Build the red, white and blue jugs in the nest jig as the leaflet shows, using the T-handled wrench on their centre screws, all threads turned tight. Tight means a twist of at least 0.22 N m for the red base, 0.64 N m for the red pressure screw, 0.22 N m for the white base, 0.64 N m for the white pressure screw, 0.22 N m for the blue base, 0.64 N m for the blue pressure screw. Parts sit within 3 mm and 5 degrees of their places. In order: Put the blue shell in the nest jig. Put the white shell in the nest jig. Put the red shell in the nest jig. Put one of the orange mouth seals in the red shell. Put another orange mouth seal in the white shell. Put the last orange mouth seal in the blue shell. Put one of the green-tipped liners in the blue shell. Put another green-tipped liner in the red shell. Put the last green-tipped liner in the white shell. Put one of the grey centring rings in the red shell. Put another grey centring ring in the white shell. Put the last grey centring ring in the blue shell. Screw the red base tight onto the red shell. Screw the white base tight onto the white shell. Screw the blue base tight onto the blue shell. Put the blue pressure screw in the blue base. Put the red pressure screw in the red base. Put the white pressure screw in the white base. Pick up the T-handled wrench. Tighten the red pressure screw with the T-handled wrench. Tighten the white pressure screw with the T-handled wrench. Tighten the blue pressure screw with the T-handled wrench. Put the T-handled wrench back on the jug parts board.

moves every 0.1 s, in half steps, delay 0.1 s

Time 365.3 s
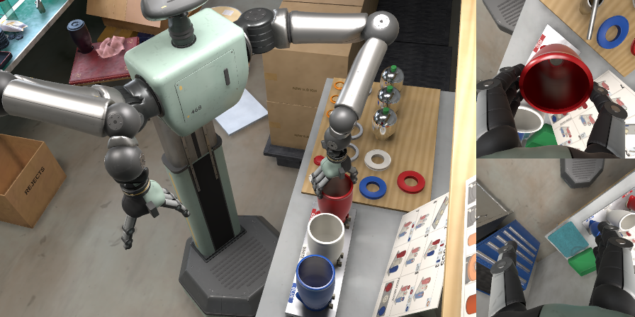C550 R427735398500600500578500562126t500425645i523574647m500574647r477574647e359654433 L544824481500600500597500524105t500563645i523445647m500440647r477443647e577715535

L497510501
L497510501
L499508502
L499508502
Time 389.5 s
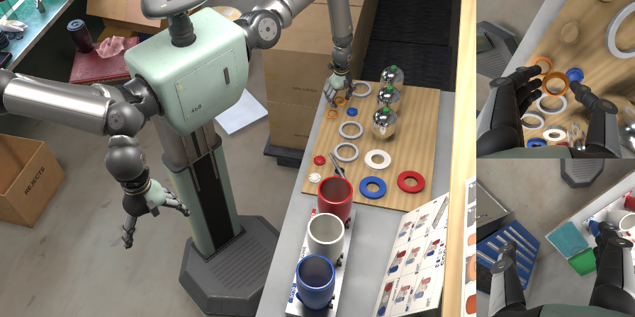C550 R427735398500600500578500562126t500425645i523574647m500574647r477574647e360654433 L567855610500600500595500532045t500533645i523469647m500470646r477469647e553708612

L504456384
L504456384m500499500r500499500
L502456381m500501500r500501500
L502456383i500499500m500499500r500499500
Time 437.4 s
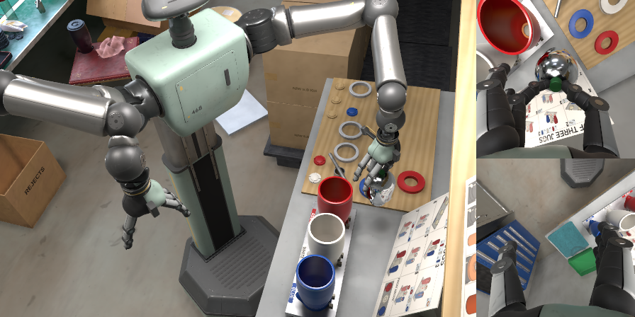C550 R427735398500600500578500562126t500425645i523574647m500574647r477574647e359654434 L576802473500600500587500550015t500517644i523422645m500485646r477422645e577705542

L457442419e477454415
L452440422e473460420
L448442427e466454422
L443444427e463456425
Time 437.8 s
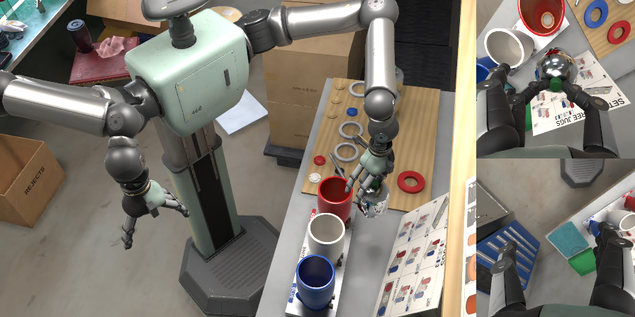C550 R427735398500600500578500562126t500425645i523574647m500574647r477574647e359654434 L565790455499600500587500550015t500517644i523422645m500485646r477422645e571694525

L438448430e457456425
L432454430500502500500e449458423
L428458429e447468422
L428468429e448486425
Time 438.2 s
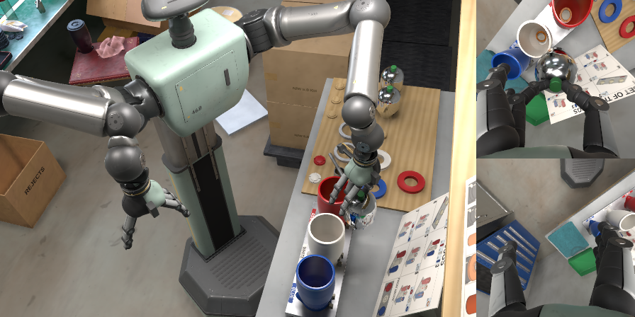C550 R426735398500600500578500562126t500425645i523574647m500574647r477574647e359654434 L551780439500600500587500549015t500517644i523422645m500485646r477422645e561686510

L427476426e445494424
L424484428
L424490428498500499500
L424500430
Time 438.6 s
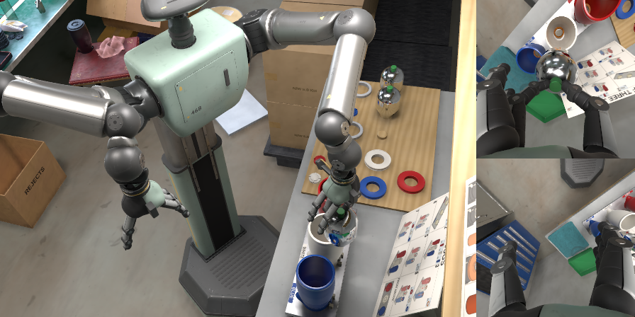C550 R426735398500600500578500562126t500425645i523574647m500574647r477574647e359654434 L534777423500600500587500549015t500517644i523422645m500485646r477422645e548685494

L428512435
L439526447
L456538461
L477554480
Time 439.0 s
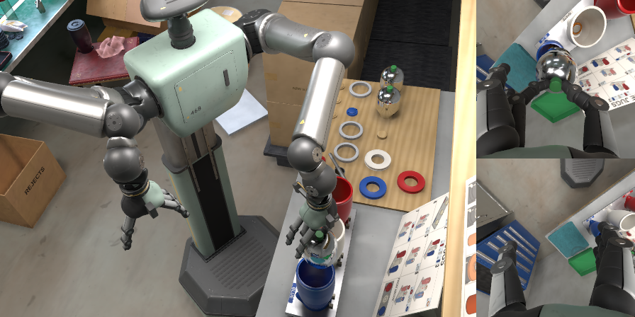C550 R426735398500600500578500562126t500425645i523574647m500574647r477574647e359654434 L521783410500600500587500549015t500517644i523422645m500485646r477422645e536691481

L493568496
L499586504
L501598504
L499600504
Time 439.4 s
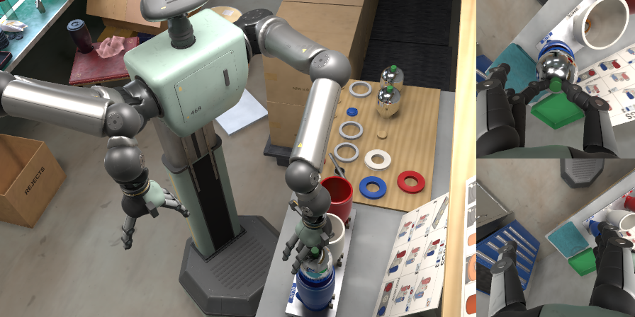C550 R427735398500600500578500563126t500425645i523574647m500574647r477574647e360654434 L520801409500600500587500549015t500517644i523422645m500485646r477422645e536703478

L499592504
L499574504
L499556504
L501538504
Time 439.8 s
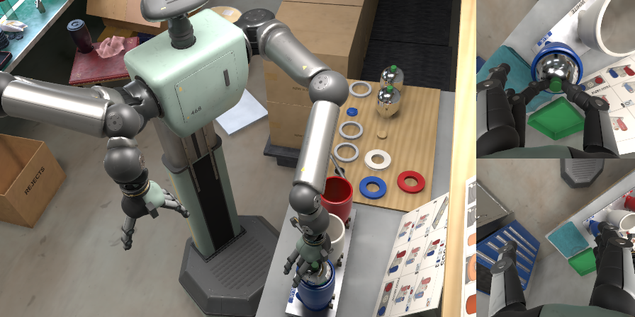C550 R426735398500600500578500562126t500425645i523574647m500574647r477574647e359654434 L520819409500600500587500549015t500517644i523422645m500485646r477422645e534714475

L501522504
L501508504
hold
hold
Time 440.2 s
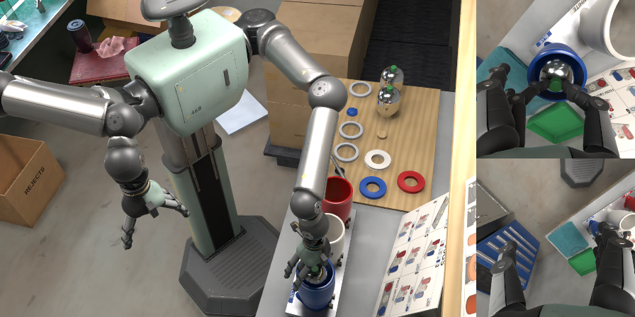C550 R426735398500600500578500562126t500425645i523574647m500574647r477574647e359654434 L520822409500600500587500549015t500517644i523422645m500485646r477422645e534717475

hold
hold
L503496505
L504496508
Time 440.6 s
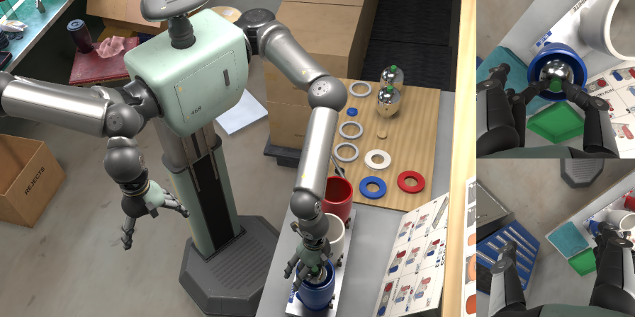C550 R426735398500600500578500562126t500425645i523574647m500574647r477574647e359654434 L520822409500600500587500549015t500517644i523422645m500485646r477422645e534717475

L502496507
hold
hold
hold
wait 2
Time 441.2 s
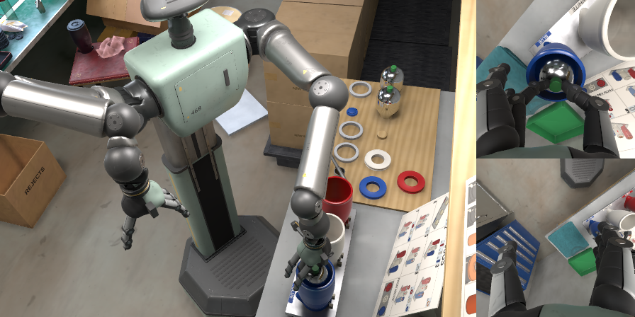C550 R426735398500600500578500562126t500425645i523574647m500574647r477574647e359654434 L520822409500600500587500549015t500517644i523422645m500485646r477422645e535717475

L499498504
L499502504
L499506502
L499508502
L499506502
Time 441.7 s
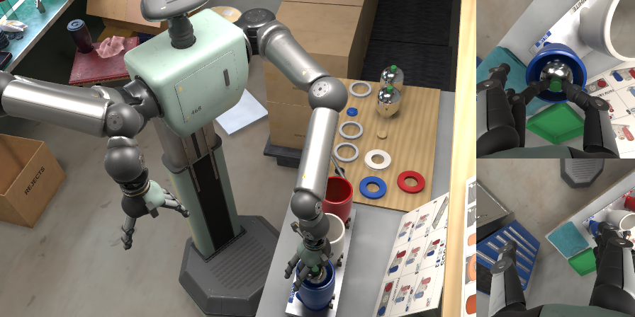C550 R426735398500600500578500562126t500425645i523574647m500574647r477574647e359654434 L520824409500600500587500549015t500517644i523422645m500485646r477422645e534718475

L499506504
L499506504
L499508504
L501508504
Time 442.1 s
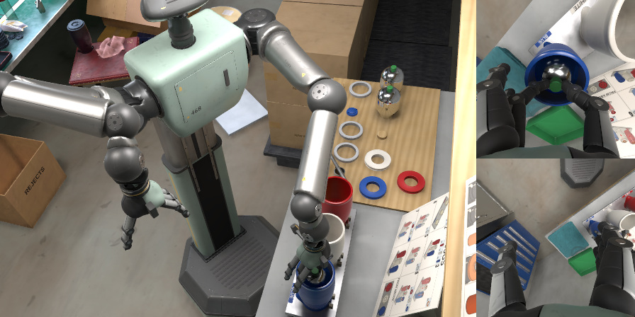C550 R426735398500600500578500562126t500425645i523574647m500574647r477574647e359654434 L520826409500600500587500549015t500517644i523422645m500485646r477422645e533719475

L501506504
L501506503
L499506502
L499506504
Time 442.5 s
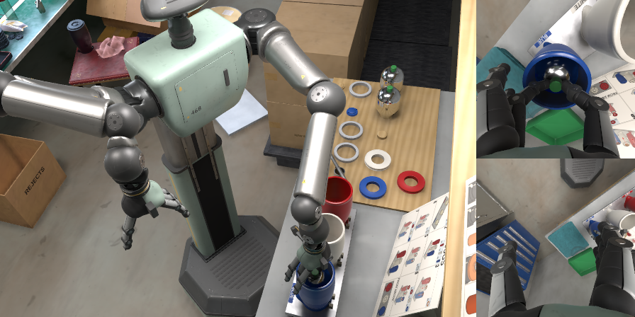C550 R426735398500600500578500562126t500425645i523574647m500574647r477574647e359654434 L520828409500600500587500549015t500517644i523422645m500485646r477422645e533721475

L501506504
L501506504
L501506504
L501496504
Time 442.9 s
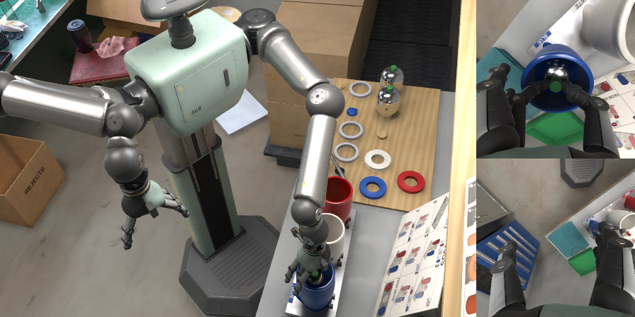C550 R426735398500600500578500562126t500425645i523574647m500574647r477574647e359654434 L520830409500600500587500549015t500517644i523422645m500485646r477422645e533722474

hold
hold
hold
hold
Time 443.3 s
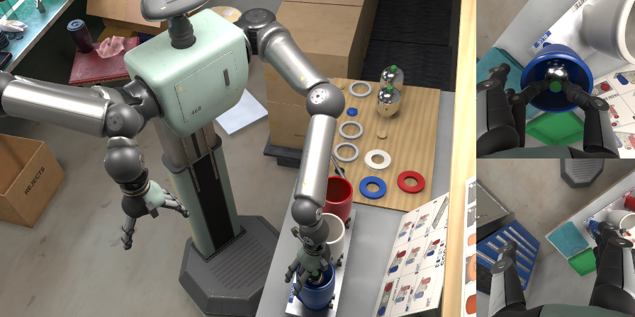C550 R426735398500600500578500562126t500425645i523574647m500574647r477574647e359654434 L520830409500600500587500549015t500517644i523422645m500485646r477422645e533722474

hold
Lt500476488m500538476
L499498504500484500500
L501500504500458500500
L501500504500474500500
L503502505500520500500
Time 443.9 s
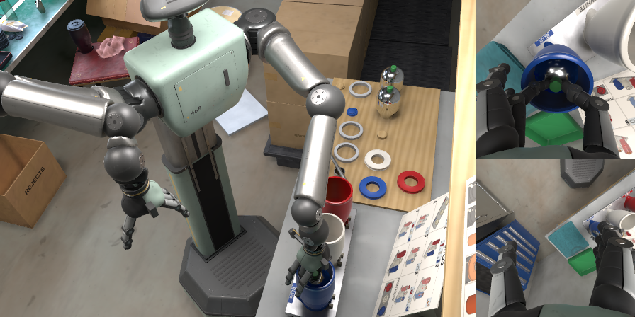C550 R426735398500600500578500562126t500425645i523574647m500574647r477574647e359654434 L520830409500600500577500564014t500517644i523422645m500485645r477422645e533724475

L503502505500554500500
L501502504500564500500
L501500504501534498500
L501500504501480498500
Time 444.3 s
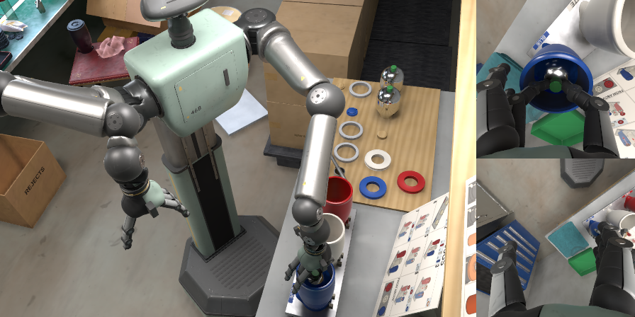C550 R426735398500600500578500562126t500425645i523574647m500574647r477574647e359654434 L520830409500600500594500534014t500518644i523422645m500485645r477422645e533721474

L501500504500464500500
L501500504500480500500
hold
hold
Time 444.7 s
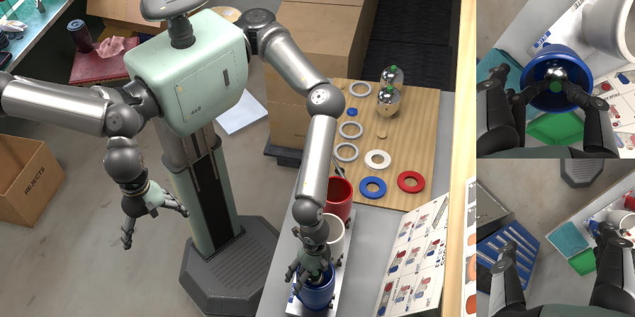C550 R426735398500600500578500562126t500425645i523574647m500574647r477574647e360654434 L520830409500600500587500549014t500518644i523422645m500486645r477422645e533723475

Lt500476489m500535479
L501500503t500488496m500519492
Lt500500499m500501500
Lt500501500m500499500
L501502504
hold
